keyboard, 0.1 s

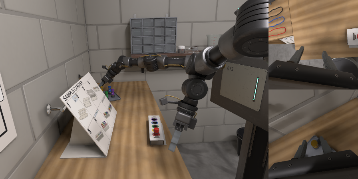R -284 411 1378, -67 72 18, 25 0 97, 44. L 126 381 534, -35 91 -22, 30 33 90, 63. Camera 483, -1 31 95, 100 3 0

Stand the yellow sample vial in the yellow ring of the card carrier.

R> f3
